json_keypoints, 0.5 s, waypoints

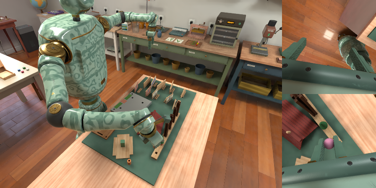R 585 -365 103, 25 28 -93, 75 -66 0, 23. L 378 481 193, 0 0 -100, 0 -100 0, 110. Base. Camera 619 -767 710, -19 74 -64, 97 26 1
{"right": {"points": [554.8, -398.5, 214.3, 568.6, -351.1, 102.8, 600.9, -379.5, 103.0]}, "left": {"points": [377.8, 481.0, 313.1, 378.2, 416.1, 193.1, 378.2, 546.1, 193.2]}, "base": [0.0, 0.0, 0.000]}

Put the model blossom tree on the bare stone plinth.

{"right": {"points": [483.9, -346.4, 252.3, 487.8, -300.4, 141.1, 506.9, -306.4, 141.1]}, "left": {"points": [377.6, 481.0, 313.2, 378.0, 416.1, 193.1, 378.0, 546.1, 193.2]}, "base": [0.1, 0.0, 0.000]}
